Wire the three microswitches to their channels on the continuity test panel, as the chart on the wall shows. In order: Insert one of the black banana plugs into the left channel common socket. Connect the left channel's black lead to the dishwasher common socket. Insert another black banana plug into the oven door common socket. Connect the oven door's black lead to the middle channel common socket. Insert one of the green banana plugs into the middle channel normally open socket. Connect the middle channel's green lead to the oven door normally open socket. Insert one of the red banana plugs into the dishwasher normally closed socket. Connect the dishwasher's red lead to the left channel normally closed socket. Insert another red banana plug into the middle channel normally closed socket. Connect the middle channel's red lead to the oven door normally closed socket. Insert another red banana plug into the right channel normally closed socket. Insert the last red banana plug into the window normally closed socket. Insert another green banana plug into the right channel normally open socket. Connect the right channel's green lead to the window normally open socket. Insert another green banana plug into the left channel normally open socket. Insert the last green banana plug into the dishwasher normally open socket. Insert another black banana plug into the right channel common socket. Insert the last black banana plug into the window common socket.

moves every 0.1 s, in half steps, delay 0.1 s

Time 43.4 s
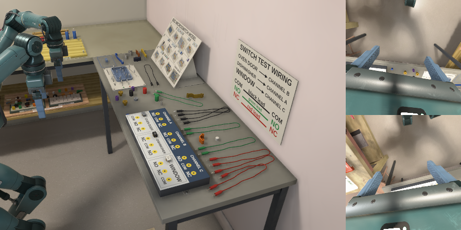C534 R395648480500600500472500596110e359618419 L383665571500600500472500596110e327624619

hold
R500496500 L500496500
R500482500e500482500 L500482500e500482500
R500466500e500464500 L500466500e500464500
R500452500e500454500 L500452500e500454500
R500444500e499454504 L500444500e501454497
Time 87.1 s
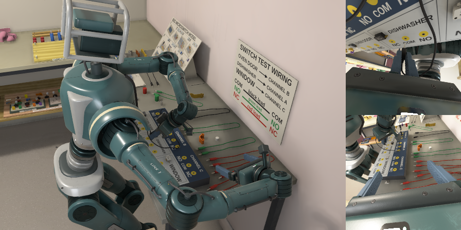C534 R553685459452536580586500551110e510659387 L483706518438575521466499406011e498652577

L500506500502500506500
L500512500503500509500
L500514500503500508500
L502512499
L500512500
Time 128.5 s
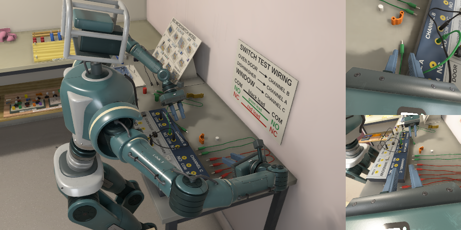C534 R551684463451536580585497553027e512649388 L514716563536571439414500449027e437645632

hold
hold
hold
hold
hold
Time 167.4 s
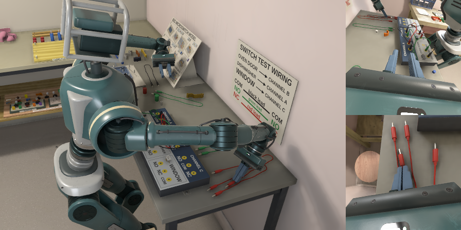C534 R565725476454582465440500580001e541649448 L497685609517536408402500482027e419649633

R500502500
R500502500
R500500500
R500494500
R503484501
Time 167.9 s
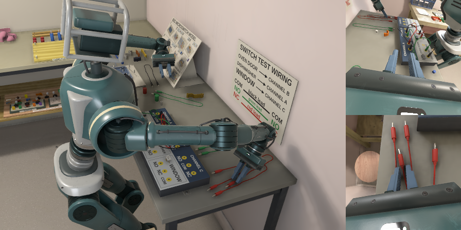C534 R565725477454582465440500580014e541649448 L497685609517536408402500482027e419649633

R508472506e499480509
R515462512e500482517
R524460519e498492524
R526466520e499500532
R517480513e497500522
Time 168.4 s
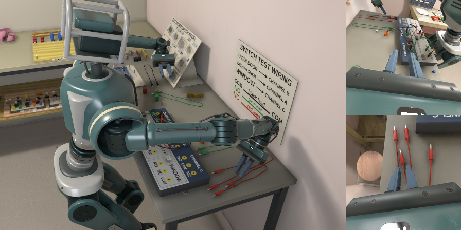C534 R568718479454582465440500580014e541646451 L497685609517536408402500482027e419649633

Re499498509
hold
hold
hold
hold
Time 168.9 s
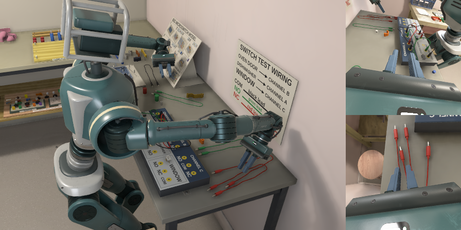C534 R570715480454582465440500580014e541646454 L497685609517536408402500482027e419649633

R498478501500500500513
R493454498
R478430491497502503500
R458428483494504508500
R437456473492506513500e494464453
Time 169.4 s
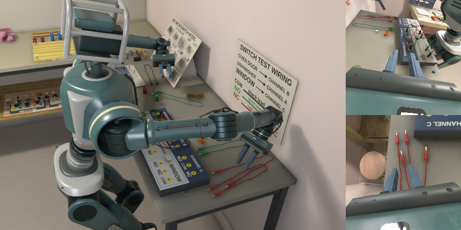C534 R567705479453581464441501580027e540639448 L497685609517536408402500482027e419649633

R425494467491508516500e497482455
R427538469489508517500
R443564476490506514500
R460570484
R478552493
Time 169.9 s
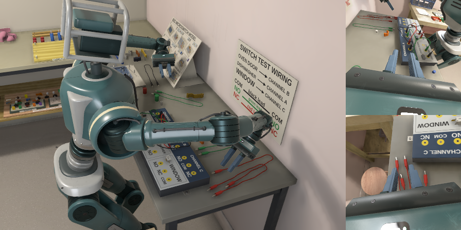C534 R551708473442572461445500583027e540639440 L497685609517536408402500482027e419649633

R490528497
hold
hold
hold
R494510494500500500495
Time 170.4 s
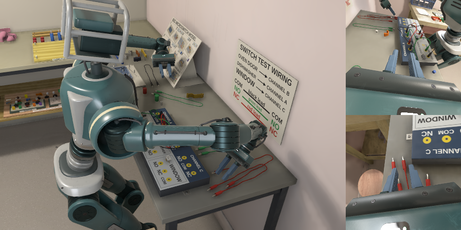C534 R548715472441571461445500583027e540643440 L497685609517536408402500482027e419649633

R485522488
R479532482
R478534485e499504490
R483530487e501506496
R491524493
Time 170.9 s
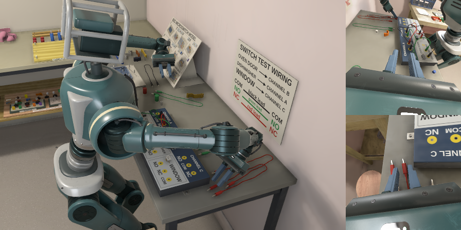C534 R544723468441571461445500583022e540645437 L497685609517536408402500482027e419650633

R497518497
R497516499
hold
hold
R500502500500500500478
hold
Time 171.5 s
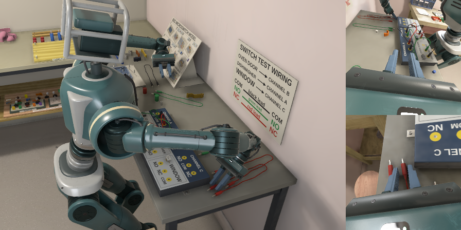C534 R543725468441571461445500584022e540646437 L497685609517536408402500482027e419649633

hold
hold
hold
hold
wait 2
R501474496
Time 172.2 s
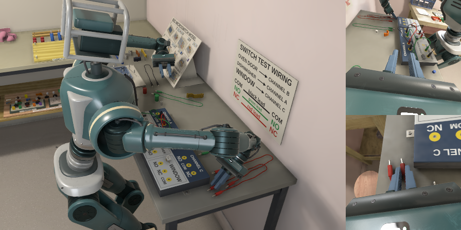C534 R543725468441571461445500584010e540646437 L497685609517536408402500482027e419649633

R500440494503498501500
R498406488516492503500
R494388479529484503500e472436427
R492380473540478499500e458436407
R490380472548476491500e445448394
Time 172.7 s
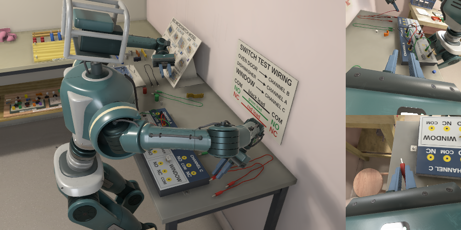C534 R543705465444576467439489578010e537637427 L497685609517536408402500482027e419650633

R490386472552472484500e435464389
R488390472551468476500e429478396
R485392476544464469500e429490408
R482392479538460465500e433496424
R478392487532452465500e444496445
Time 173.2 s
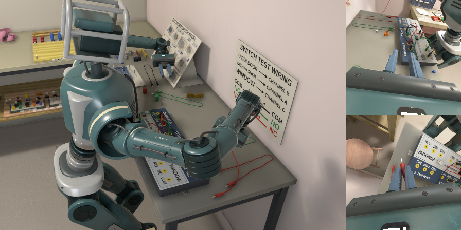C534 R539673457471596493413477544010e517628397 L497685609517536408402500482027e419650633

R473392495525446463500e458490464
R464398511516442469500e474476488
R453408529510438475500
R445432556505432483500
R442458576502428493500
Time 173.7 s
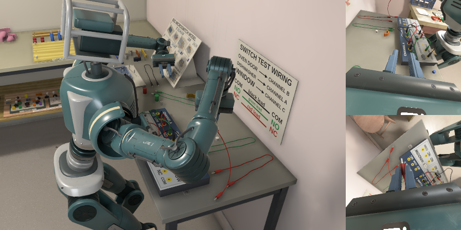C534 R530650460498600500400498496010e510624393 L497685609517536408402500482027e419649633

R444484588501426504500
R448504593504426511500e534462566
R455520595507424519500e539474569
R459532593511422526500e548492574
R466542591514424533500e557514575
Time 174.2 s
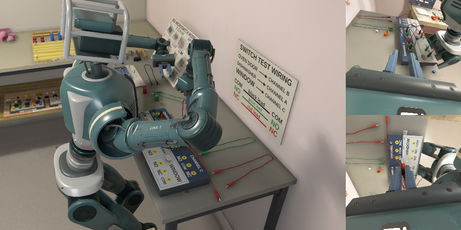C534 R516649482491600500425493434010e518613408 L497685609517536408402500482027e419650633

R472552589517426536500e559532577
R482562585519430540500e559546581
R488570579519434542500e556562580
R493582570522438543500e553580577
R499594562522442545500e545592573
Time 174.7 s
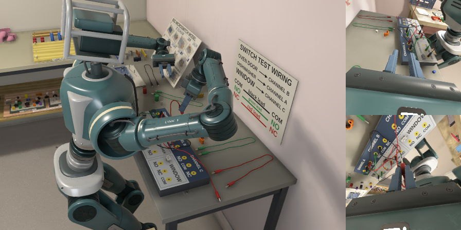C534 R510666506454589497489491401010e535626433 L497685609517536408402500482027e419650633

R502608548517454543500e534594566
R501618538509466537500e523594560
R499624526503480527500e514588550
R495624517500488517500e508578540
R494602508499496509500e501560521
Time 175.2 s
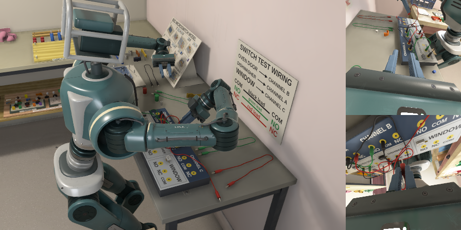C534 R510693515432572488517500401010e541646446 L497685609517536408402500482027e419650633

R495572504e500536511
R498536501e499518504
Re500504500
hold
hold
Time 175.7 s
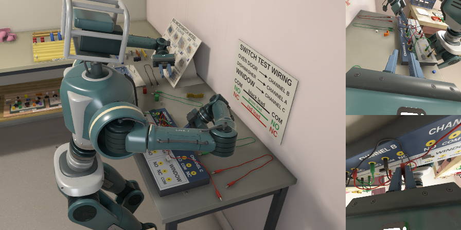C534 R510706516430571488518500402010e541655449 L497685609517536408402500482027e419649633

R501506502
R501512502
R498514501
R498512501
R500512500500498500500
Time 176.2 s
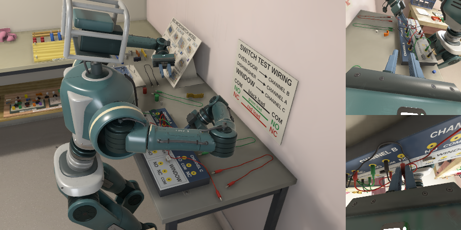C534 R510708516430571488518500402010e541656449 L497685609517536408402500482027e419649633

R500512500
R500512500
R500510500
hold
hold
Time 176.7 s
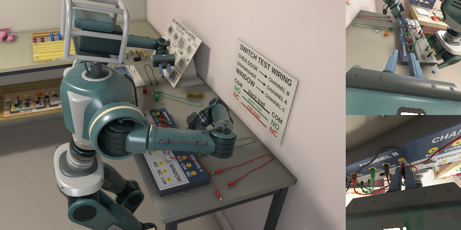C534 R510710516430570487519501402010e541657450 L497685609517536408402500482027e419649633

hold
R500512500
R500518500
R500522500
R499522498
R499522498
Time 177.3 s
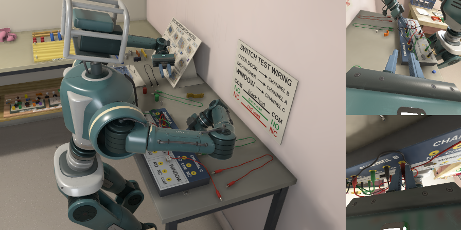C534 R510712516430570487519501402010e541658450 L497685609517536408402500482027e419649633

R499520498
R500518500
hold
R500512500
R499506498
R499502498
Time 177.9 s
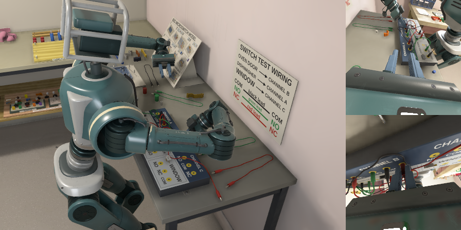C534 R510713516429570487519501402010e541659450 L497685609517536408402500482027e419649633

R500498500
hold
R500498500
hold
hold
R500498500500500500517
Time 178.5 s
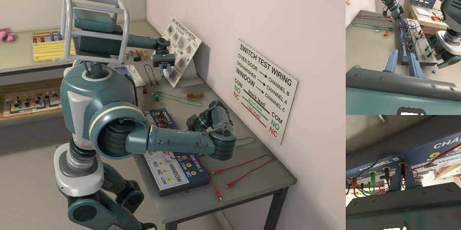C534 R510713516430571487519501402010e541659450 L497685609517536408402500482027e419649633

hold
hold
hold
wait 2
R509488501
R524468502e502478506
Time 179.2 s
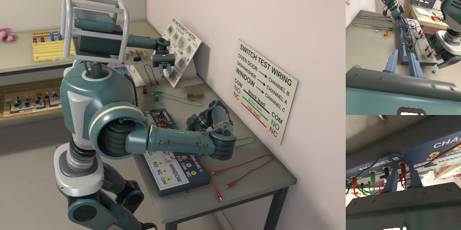C534 R510713516430571487519501402027e541659450 L497685609517536408402500482027e419649633

R542444493495504491500e504454499
R555428476483508476500e502432489
R558430454471516461500e499420473
R552448439462526448500e493412469
R546470426458536441500
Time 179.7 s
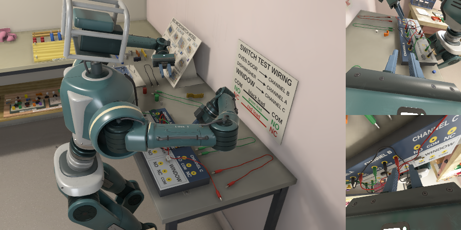C534 R522698510444581482509484402027e540641445 L497685609517536408402500482027e419649633

R542482421459546438500
R541494419462552441500
R539506420464558447500e484458461
R538516423461560450500e487468477
R535522426457558450500e491474499
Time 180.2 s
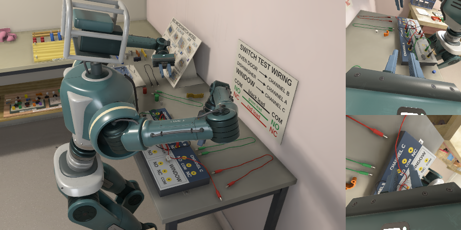C534 R533696490478592467452461422027e536628434 L497685609517536408402500482027e419649633

R532530429453552447500
R532536435455548440500
R532546440464542434500
R532558442477536430500
R526562448490526442500
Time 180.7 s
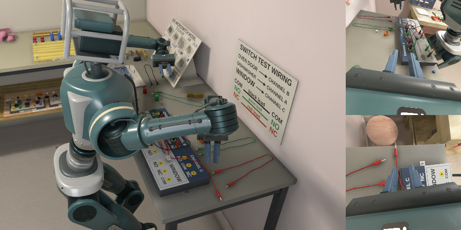C534 R541705472504580440408479466027e537627439 L497685609517536408402500482027e419650633

R521556463498514465500e506516500
R513538478e504512499
R507518491501500496500
R501504497502500499500
hold
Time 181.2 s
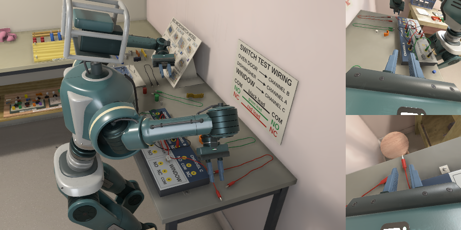C534 R545716465516576437403500475027e538629439 L497685609517536408402500482027e419650633

hold
R502512493500498500500e503516490
R504524482500496500500e505532477
R505532473500496500500e503534473
R506534475500496500500e503534471
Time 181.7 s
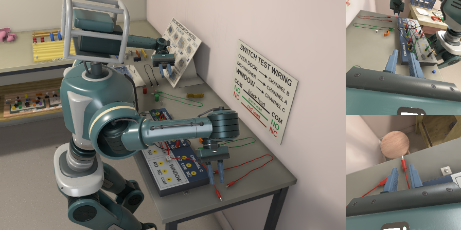C534 R546719463517577438404500473027e538634435 L497685609517536408402500482027e419649633

R504532482e503534478
R502526487500498500500e502530487
R502518493e501520491
R501512497e501512497
R500508500
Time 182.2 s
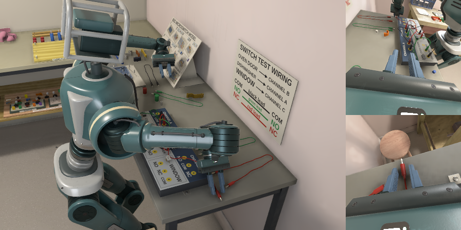C534 R546725459518577438404500472027e538640431 L497685609517536408402500482027e419649633

hold
hold
R500502500500500500473
hold
hold
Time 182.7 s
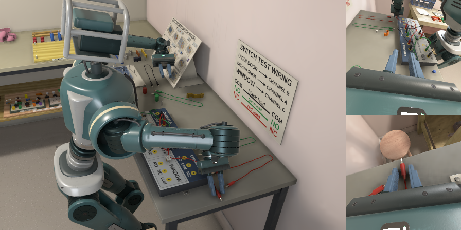C534 R547726459519576438404500472020e539641432 L497685609517536408402500482027e419649633

hold
R500502500
hold
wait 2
R497474503
R494442506499500504500
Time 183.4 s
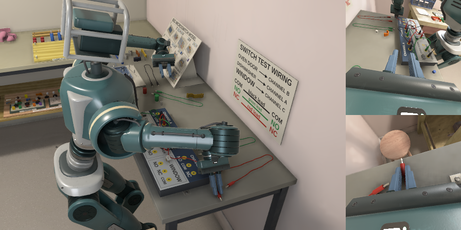C534 R546724459518576438404500472010e538640431 L497685609517536408402500482027e419649633

R485410516496502514500
R474396528494504525500
R459396545494506536500e494454525
R447406555496506544500e494450543
R436422565501508551500e495456551
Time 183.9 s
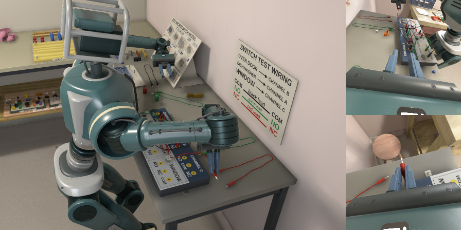C534 R538700468498576435406476474010e536628434 L497685609517536408402500482027e419650633

R428436572506510553500e502486542
R423450576515510554500
R421462577524510555500
R420470579533510552500
R419476582541510549500e508526506
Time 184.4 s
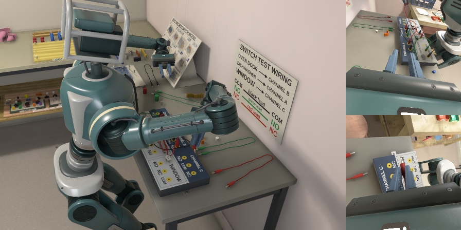C534 R519687487458575449425440473010e538629442 L497685609517536408402500482027e419650633

R419482582548508545500e508528497
R419488582554508538500e507532491
R418492585559508528500e506534487
R418494586561506521500e506532492
R420496590562506514500e505530496
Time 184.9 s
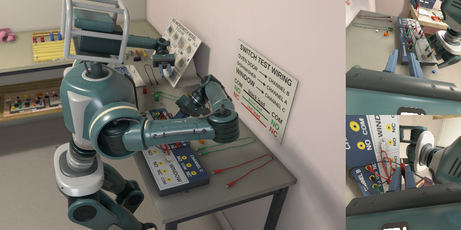C534 R500683506435574483442436449010e539635441 L497685609517536408402500482027e419649633

R422498591563506505500
R425504595563504497500
R429510598558504490500e505518532
R434526600552504486500e504510547
R443546597548504481500e501510561
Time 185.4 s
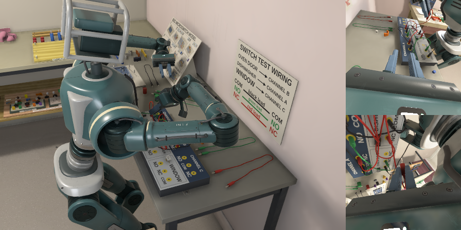C534 R480683530435572523441470425010e540641445 L497685609517536408402500482027e419649633

R455576577540504481500e499518558
R468596554532504482500e500522547
R480590528519502489500e498522535
R488568513 Le502498499
R495540504
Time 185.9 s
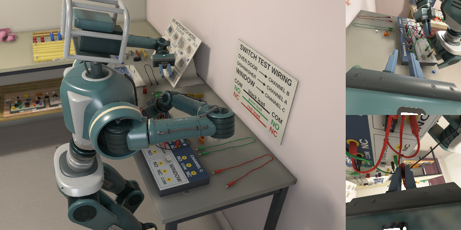C534 R471703545444571544437499422010e540645459 L497685609517536408402500482027e419649633

R498514501
hold
hold
R502506499
R501512497
R501514497
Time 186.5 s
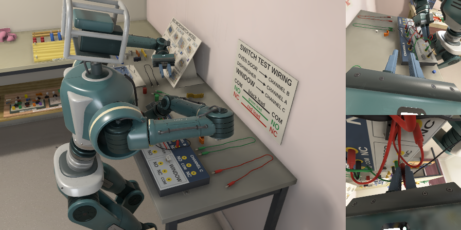C534 R471706546445571544437499422010e540647460 L497685609517536408402500482027e419649633

R500512500
R500512500
R500512500
R500512500
R500510500
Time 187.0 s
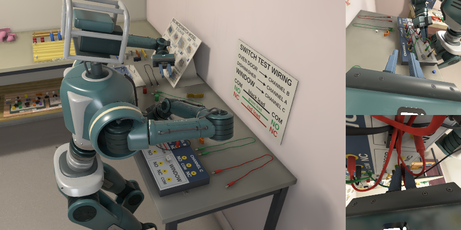C534 R471709545445571544437499423010e540649460 L497685609517536408402500482027e419649633

hold
hold
hold
R500512500
R501520497
R501524497
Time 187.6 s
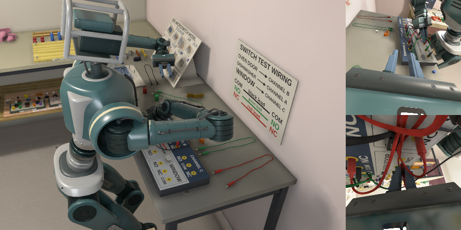C534 R471711546445570544437499423010e540650460 L497685609517536408402500482027e419649633

R501522497
R499524498
R499526498
hold
hold
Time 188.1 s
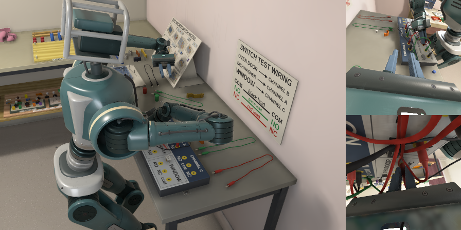C534 R471713545444569546437500423010e540652460 L497685609517536408402500482027e419649633

R499514498
R499508498
R499502498
R500500500
R500498500
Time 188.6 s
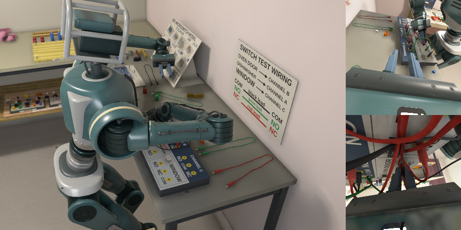C534 R471713545445571545437499423010e540652461 L497685609517536408402500482027e419649633

hold
hold
R499498498500500500517
hold
hold
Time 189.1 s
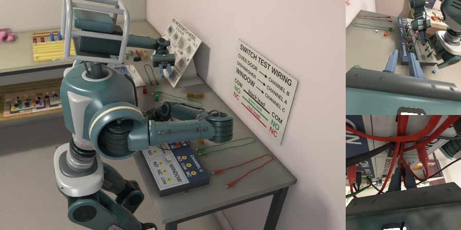C534 R471713545445571544437499423016e540651461 L497685609517536408402500482027e419649633

hold
hold
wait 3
R509488495
R522466484
R539438471
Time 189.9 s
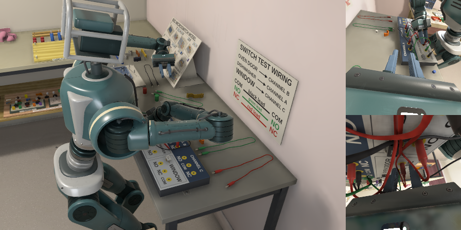C534 R472711545445571544437499423027e541650458 L497685609517536408402500482027e419649633

R554416460e504468416
R568412448494504506500e498472405
R582424439480510516500e493484409
R591448434466516523500e490486425
R594468430452522528500
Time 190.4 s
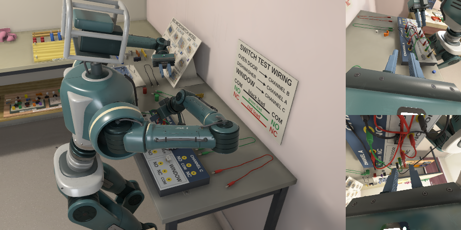C534 R489692532443571541433488426027e540644436 L497685609517536408402500482027e419649633

R592482429444526528500
R592492429437530527500
R592502431432532522500e497478497
R589506434426532518500e499468515
R587510435424534512500e501468525
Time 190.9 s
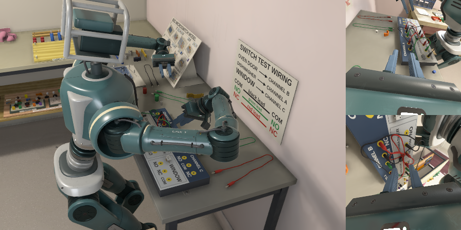C534 R511688516435573521427446458027e538641430 L497685609517536408402500482027e419649633

R586514437424534506500e502476529
R586518437423536498500e503476537
R586522437423536491500e503478544
R587528439424536484500e503486545
R587534439427536479500e502488548
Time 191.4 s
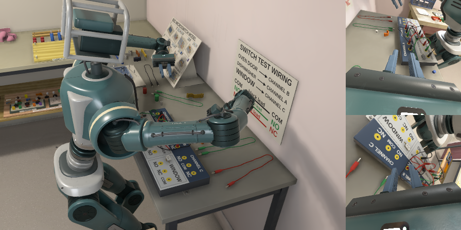C534 R532692500433574493426436523027e538634437 L497685609517536408402500482027e419649633

R586540437432534475500
R586548437437534472500
R585560440444530469500
R584572443451528469500
R570572452463522473500
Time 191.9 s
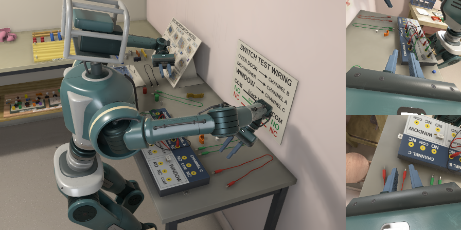C534 R554702484443576469432478570027e540636448 L497685609517536408402500482027e419649633

R549564464479512482500
R529546479490504491500
R514522491
R504506499
hold
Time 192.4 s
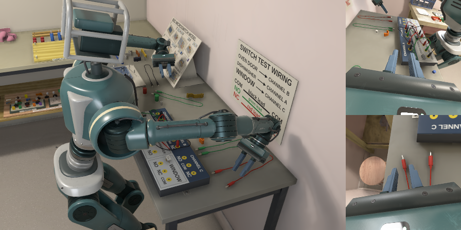C534 R565715476449576461439500580027e541644453 L497685609517536408402500482027e419649633

hold
R492512494
R483524489
R478534485
R478536485
